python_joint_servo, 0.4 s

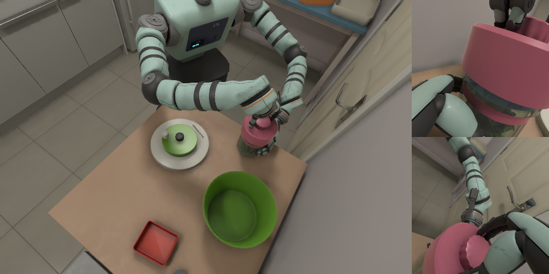R joints 100 48 -46 65 144 -110 -9, 612 -112 170, -1 0 -100, 4 100 0, 61, tips 13 3 104, 18 76 105, 4 75 105. L joints 80 33 -56 78 104 -32 54, 615 -106 49, -29 -86 -42, -95 32 0, 81, tips 13 9 103, 17 -91 102, 4 -90 105. Torso joints 142. Base. Camera 811 -493 687, -39 33 -86, 54 84 8
right.servo_j([1.739, 0.835, -0.800, 1.133, 2.519, -1.914, -0.154])
right.gripper.move(0.061)
right.move_thumb(0.013, 0.003, 0.104)
right.move_index(0.018, 0.076, 0.105)
right.move_middle(0.004, 0.075, 0.105)
left.servo_j([1.400, 0.581, -0.986, 1.362, 1.820, -0.554, 0.946])
left.gripper.move(0.081)
left.move_thumb(0.013, 0.009, 0.103)
left.move_index(0.017, -0.091, 0.102)
left.move_middle(0.004, -0.090, 0.105)
torso.move(0.142)
base.move(0.000, 0.000, 0.000)

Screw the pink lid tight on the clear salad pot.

right.gripper.move(0.043)
right.move_thumb(0.013, 0.014, 0.104)
right.move_index(0.018, 0.065, 0.105)
right.move_middle(0.004, 0.064, 0.105)
left.servo_j([1.403, 0.581, -0.988, 1.360, 1.822, -0.557, 0.951])
left.gripper.move(0.072)
left.move_thumb(0.013, -0.014, 0.105)
left.move_index(0.017, -0.071, 0.106)
left.move_middle(0.004, -0.067, 0.106)
